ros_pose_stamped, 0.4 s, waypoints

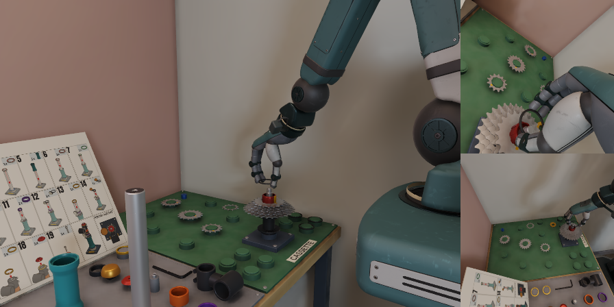R 448 -113 161, 2 0 -100, 95 -32 1, 35, tips 15 20 124, 21 70 125, 4 71 125. Base. Camera 4 632 405, 58 -79 -20, -81 -59 -1
pose: {position: {x: 0.4485, y: -0.1135, z: 0.1612}, orientation: {x: 0.813, y: 0.582, z: 0.006, w: 0.005}}
gripper: {position: 0.0354}
thumb: {thumb_x: 0.0152, thumb_y: 0.0199, thumb_z: 0.1242}
index: {index_x: 0.0208, index_y: 0.0698, index_z: 0.1254}
middle: {middle_x: 0.0039, middle_y: 0.0707, middle_z: 0.1251}
base: {forward: 0.0000, left: 0.0000, turn_left: 0.000}

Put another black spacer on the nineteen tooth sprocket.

pose: {position: {x: 0.4476, y: -0.1252, z: 0.1324}, orientation: {x: 0.819, y: 0.574, z: 0.006, w: 0.007}}
gripper: {position: 0.0206}
thumb: {thumb_x: 0.0161, thumb_y: 0.0257, thumb_z: 0.1234}
index: {index_x: 0.0205, index_y: 0.0651, index_z: 0.1245}
middle: {middle_x: 0.0040, middle_y: 0.0686, middle_z: 0.1245}
